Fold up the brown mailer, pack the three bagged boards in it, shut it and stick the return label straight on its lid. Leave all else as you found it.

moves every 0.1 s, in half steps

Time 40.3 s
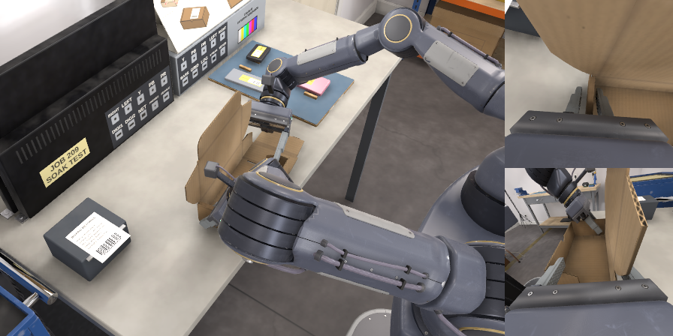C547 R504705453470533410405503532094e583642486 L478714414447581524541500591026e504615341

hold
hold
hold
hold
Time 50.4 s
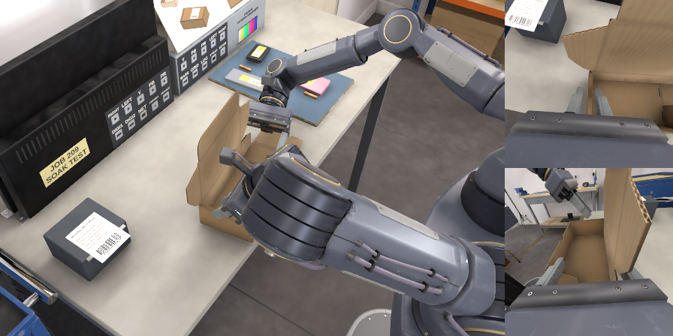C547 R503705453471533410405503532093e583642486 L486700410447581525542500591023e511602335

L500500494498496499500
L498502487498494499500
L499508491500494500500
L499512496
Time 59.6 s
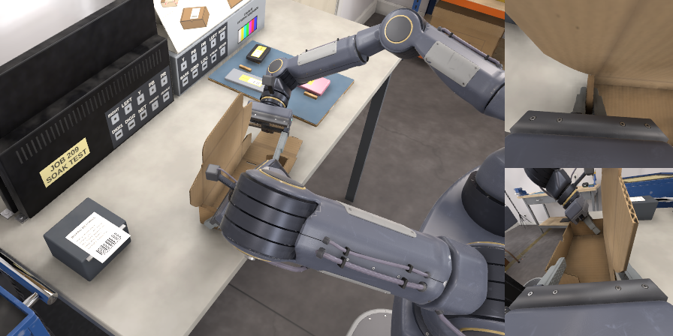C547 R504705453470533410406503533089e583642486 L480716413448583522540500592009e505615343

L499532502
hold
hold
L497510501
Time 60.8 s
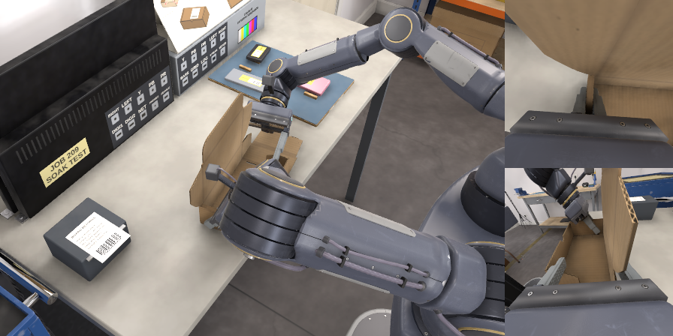C547 R504705453470533411406503533089e583641487 L480715413448583522540500592009e505614342

R496496494504500506500
R498480499 L499498502
R508470524
R521474554501500503482
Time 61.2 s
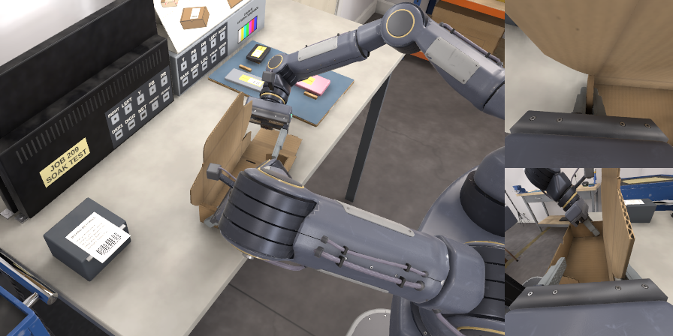C547 R504702455470534411405500532088e584638487 L480715414447582523539500592008e505614342

R528490576 L501502498501500503500
R526504575502504501460
R509512558508516494460
R487512542517528487460
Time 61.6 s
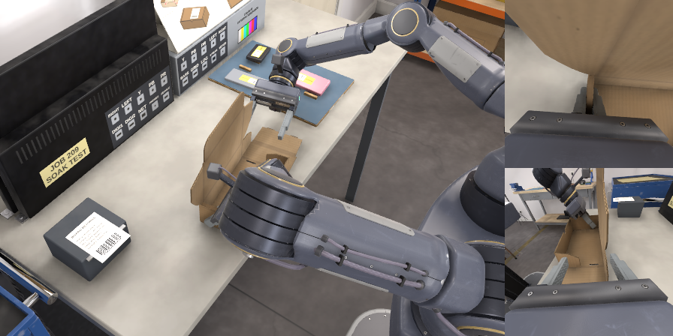C547 R508701469467535412406500535080e589639490 L480715414447582523540500592008e505614342

R475512534523536483460
R474512531525538483460
R475514534525538483460
R476512536524538485460
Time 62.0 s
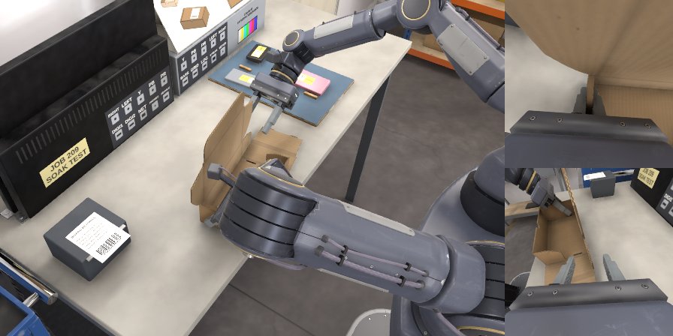C547 R502704477451556433421503561046e591628489 L480715414447581523540500592008e505614342

R478512537522538485460
R482510534522534485468
R488506521514522490500
hold
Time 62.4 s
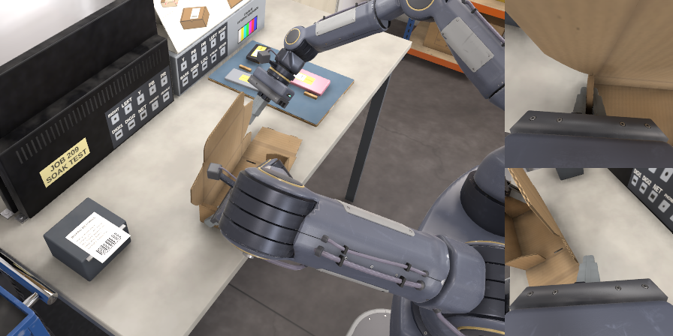C547 R498706484444569455437500578000e589619485 L480715414447582523540500592008e505614342

hold
hold
hold
hold
R491508484
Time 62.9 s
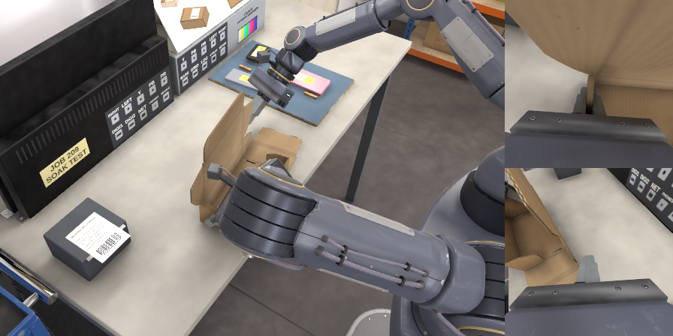C547 R498707484444569455438500578000e589619485 L480715414447582523540500592008e505614342

R480514467
R476516453
R488512451503502499500
R522508457503508499500
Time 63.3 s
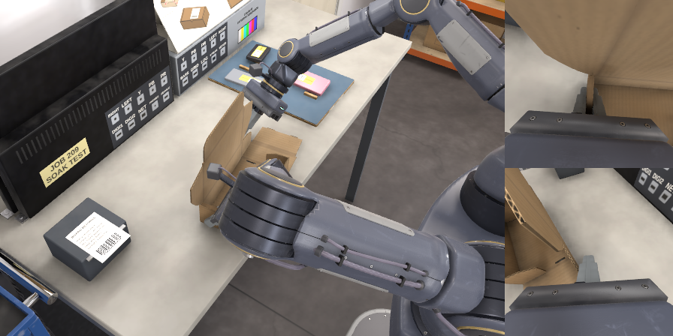C547 R494710475444570456439500579000e586620483 L480715414447582523540500592008e505614342

R551500465503516499500
R553498470503522497500
R539498467502524494500
R524500464502522494500
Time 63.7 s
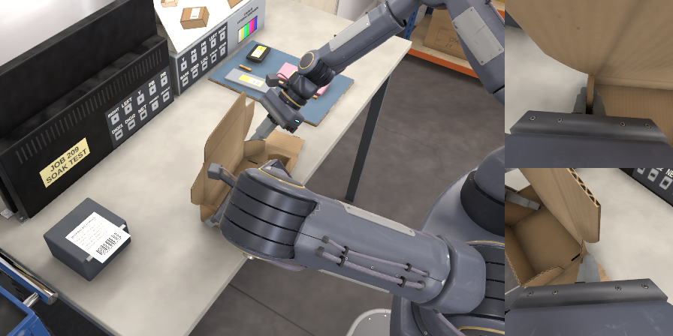C547 R504710468439572467452500588000e593611483 L480715414447582524541499591008e505614342

R512500460501522496500
R503500456501522496500
R493500455501522496500
R482498455501520496500
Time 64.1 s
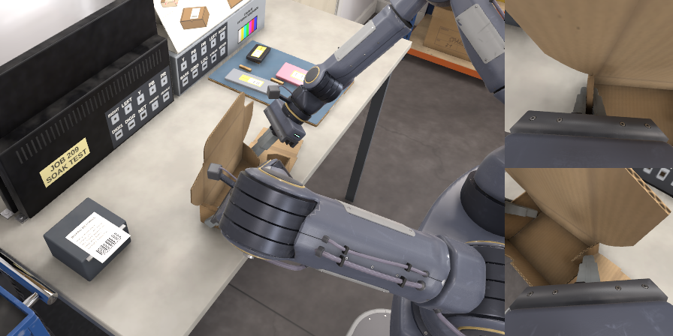C547 R503710459437574479468500595000e592608481 L480715414447582523540500592008e505614342

R476498462501520498500
R472498471501518498500
R474500478501514498500
R477498487501508498500
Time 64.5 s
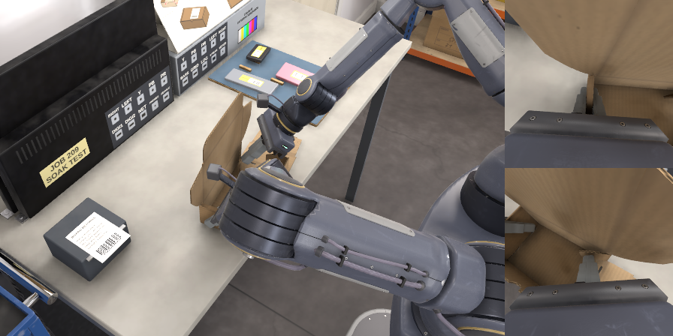C547 R497711454436576487479500598000e586607475 L480715413447582523539500592008e505614342

R482498496
hold
R502494501
R522476499
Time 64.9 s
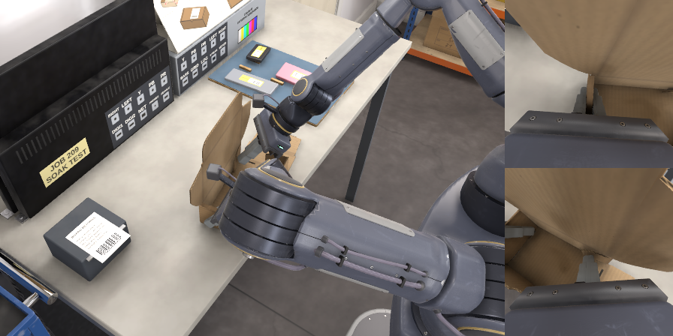C547 R496710454436576487480500598000e584606472 L480715413447582523539499592008e505614342

R542456502499502502500 L500498500
R561434524499516502500 L497486501501502504500
R574424548500530500511 L495472502499504502500
R586438552499544502500 L494460506500506500500
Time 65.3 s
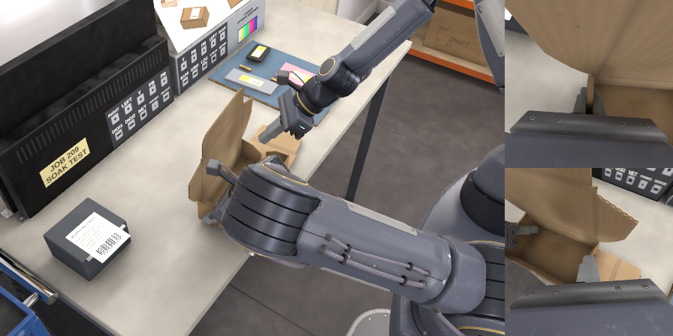C547 R510695460434575497495500600000e597594473 L479711414447581524541500591008e506612342

R594466546501552503522e580478531 L491460507500506500500
R597480543500558500500e564480517 L487460512502508501500
R599482538500558500521e552476502 L483460511502510501500
R596496534500552500500e537486503 L483470511500510500500
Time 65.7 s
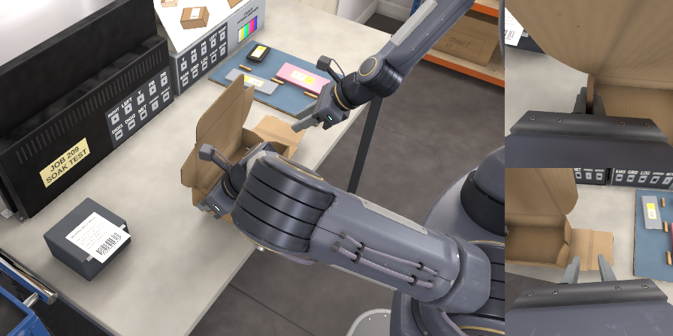C547 R528691468437575521531500595034e613589477 L476704416448581527546500589008e509607340

R594514534501546503515e526500511 L485476512500510500500
R582540532500530500500 L487488512500510500500
R568562529500516500500 L488494510503508499500
R543582524500508500500 L491498507503506499500
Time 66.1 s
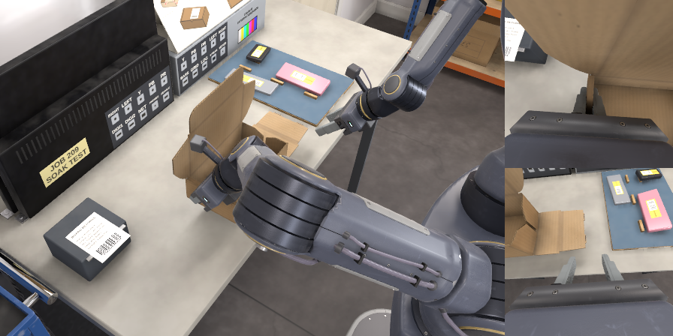C547 R547701475443574536553500585049e617593482 L473701419450581531553500585008e509606339

R518586515500504500500 L496500505500504500500
R506558506
R504518501 L501498498
hold
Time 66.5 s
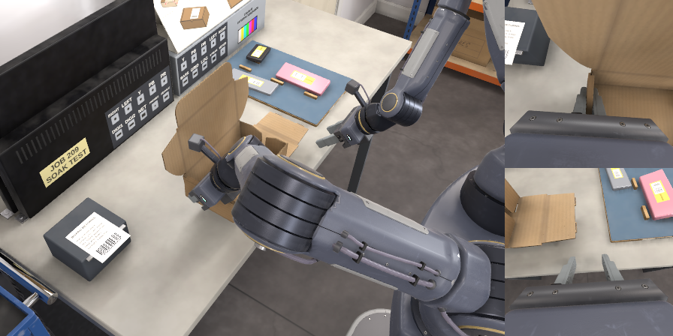C547 R548711477444574536554500584049e613605490 L472701419450581531554500584008e509606339

hold
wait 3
R500498500
hold
hold
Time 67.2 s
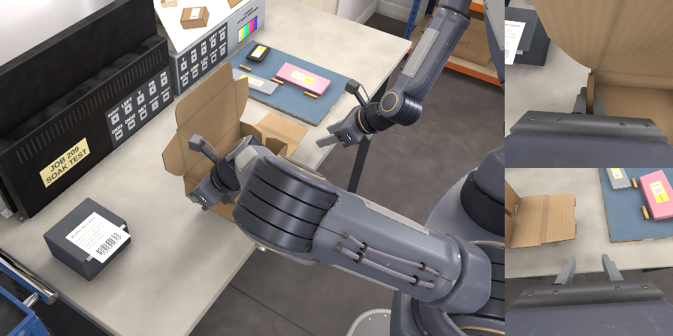C547 R548711477444574536554500584049e613605490 L472701419450581531554500584008e509606339

hold
R471500517
R444498533
R458474523
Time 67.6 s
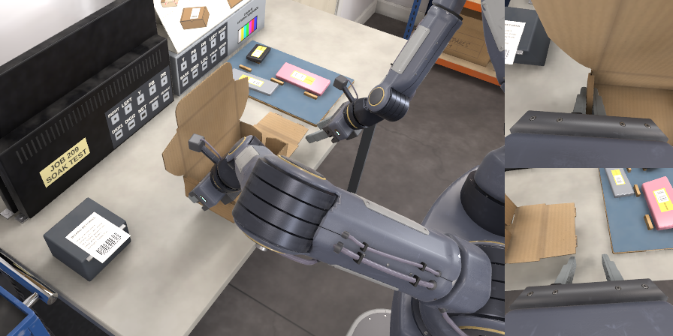C547 R540711482444574536554500584049e611605490 L472701419450581531554500584008e509606339

R484446503 L503500499
R496442488 L503510499
R490456480 L503524499e486526503
R482468472 L502532501
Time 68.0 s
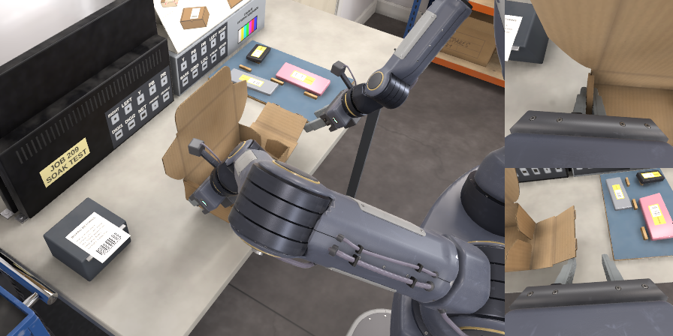C547 R538700479444574536554500584049e613596483 L472705419450581531553500585008e508608339

R478470467 L503532499
R472464466 L504530499
R465460466 L504530499
R462474459 L503532499499506502500
